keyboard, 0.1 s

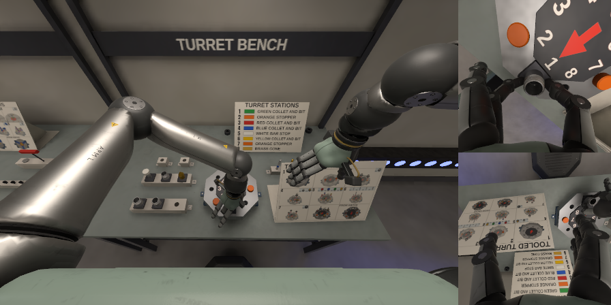R 263 397 240, 0 100 0, -100 0 0, 126, tips 0 -75 145, 23 74 147, 0 74 147, -23 74 147. L 10 658 244, -5 100 2, 72 2 69, 31, tips 0 24 144, 23 -83 144, 0 -24 147, -23 -86 142. Base. Head 0 50. Camera 751, 0 77 64, 100 0 0

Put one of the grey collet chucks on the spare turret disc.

L> r1 z10 thumb 0 4 0 index 0 -7 -4 middle 0 -4 0 ring 0 -5 -4
